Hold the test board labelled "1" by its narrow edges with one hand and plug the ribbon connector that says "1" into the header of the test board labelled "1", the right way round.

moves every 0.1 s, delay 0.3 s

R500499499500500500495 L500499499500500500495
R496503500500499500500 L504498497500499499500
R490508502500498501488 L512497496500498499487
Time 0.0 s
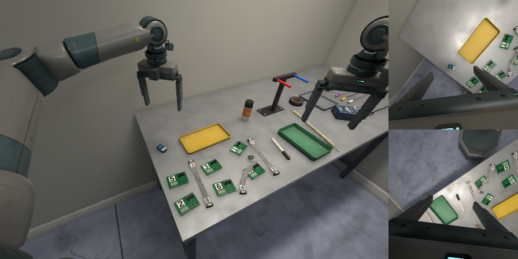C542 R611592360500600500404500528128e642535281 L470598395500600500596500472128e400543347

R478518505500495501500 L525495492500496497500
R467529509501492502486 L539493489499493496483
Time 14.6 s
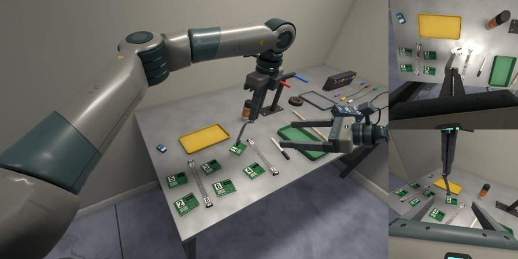C542 R583605363433550555563500578120e661564247 L555597373500600500572500569005e471536351

L523500501501444500500
L522500501501444499500
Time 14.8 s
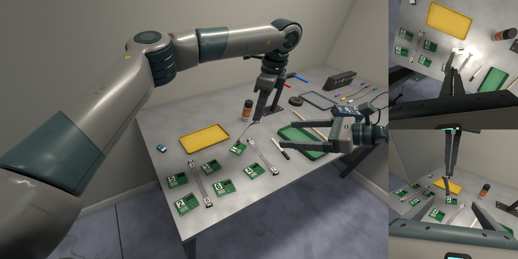C542 R583606363433550555563500578120e661564247 L560597374500600499540501592005e478535349

L522500501501444499500
L522501500501444499500
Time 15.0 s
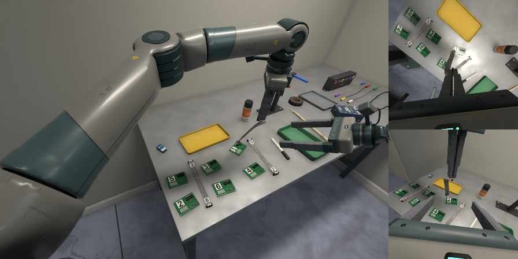C542 R583606363433550555563500578120e661564247 L564597374499600499510501600005e483535347

L523506500500445500500
R498500500 L520515501500447500500
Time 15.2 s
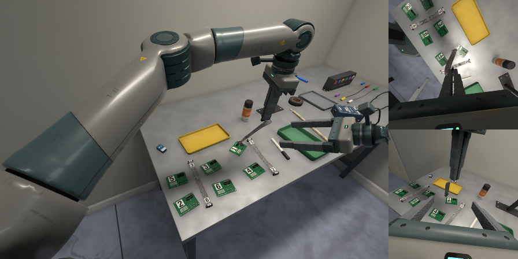C542 R583606363433550555563500578120e661564247 L567597374500600500486500599005e485535346

R495506502 L509534506500461500500
R491514505 L494550512501476500500
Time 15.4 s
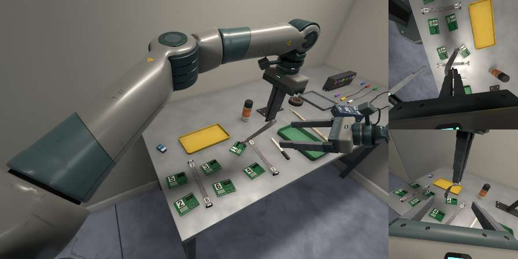C542 R583605363433550555563500578120e661564247 L572598375500600500449500586005e492535343

R484528510 L475556522
R479540515500500499497 L461555531
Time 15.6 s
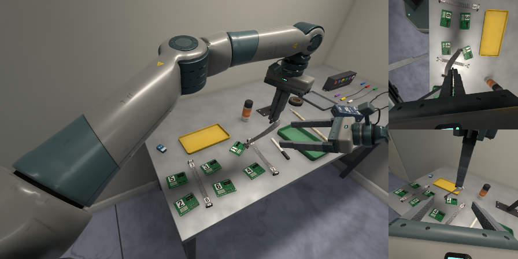C542 R583606363433550555563500578120e661564248 L574602375500600499429500570005e495538342

R474552519 L454553535
R471557521 L453555534
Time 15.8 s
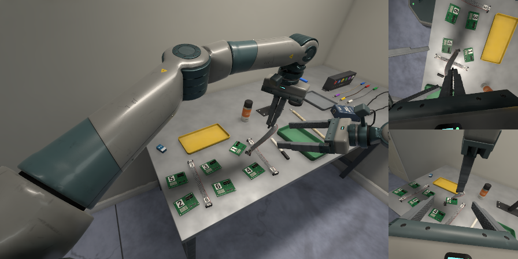C542 R581609364433550555563500578120e660566250 L572611378499600500423500564005e493543344

R469560523e478534535 L461556528
R468559524500501500496e475534536 L470555521
